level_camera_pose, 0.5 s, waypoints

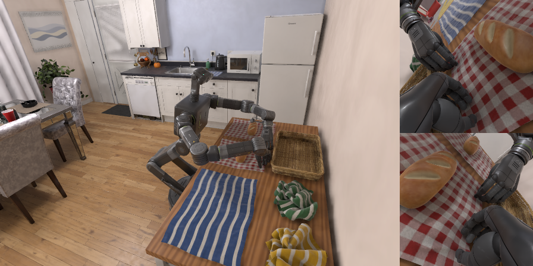R 314 798 1041, 13 99 -3, 39 -2 92, 22, tips 15 27 124, 21 68 126, 4 59 125, -12 60 122, -28 64 109. L 378 798 1197, 12 99 -7, 39 2 92, 18, tips 15 -30 125, 21 -66 126, 4 -60 125, -12 -56 121, -28 -61 109. Base. Camera 1674, -3 48 88, 100 6 0
R578700510513599497539498592022t500500500i500500500m500500500r500500500l500500500 L595700549512599493539502592018t500500500i500500500m500500500r500500500l500500500 B500500500

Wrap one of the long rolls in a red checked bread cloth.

R579701511513599497539498592003t500509500i500489499m500490500r500489500l501488500 L594700548512599494539501592001t500489500i500514500m500510500r500509501l500510500
